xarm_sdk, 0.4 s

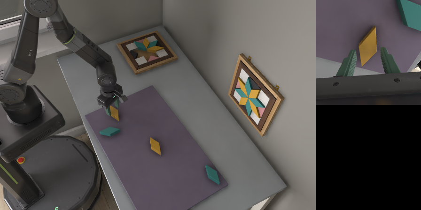R 351 -255 48, 0 0 -100, -98 -19 0, 46. Base. Camera -61 -997 1169, 41 44 -80, 73 -68 0
arm.set_servo_cartesian([350.9, -255.3, 48.4, 179.8, 0.0, -79.3])
arm.set_gripper_position(352)
base.move(0.0, 0.0, 0.0)

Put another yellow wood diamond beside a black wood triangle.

arm.set_servo_cartesian([351.1, -254.7, 34.6, 179.8, 0.0, -79.8])
arm.set_gripper_position(66)
